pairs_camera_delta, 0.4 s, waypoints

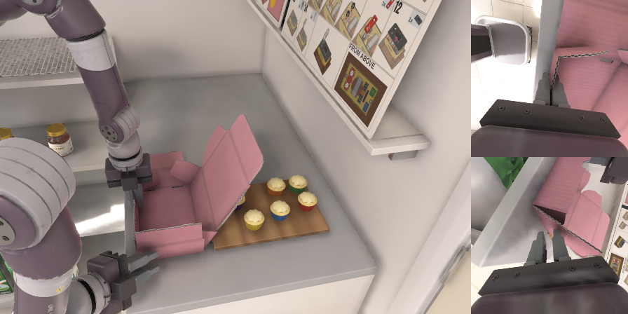R -167 204 743, 52 -15 84, -6 -99 -14, 18. L -235 102 905, -2 76 65, 98 -12 18, 8. Base. Camera 683, 4 -78 -63

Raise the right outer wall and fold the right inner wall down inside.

R: position x=+9 y=-34 z=+1 rotation rx=+1.9 ry=-4.9 rz=-0.6 grip=+50 | L: position x=-2 y=+3 z=+3 rotation rx=+1.2 ry=+0.0 rz=+0.8 grip=-7 | base forward=+0 left=+0 turn_left=+0.0
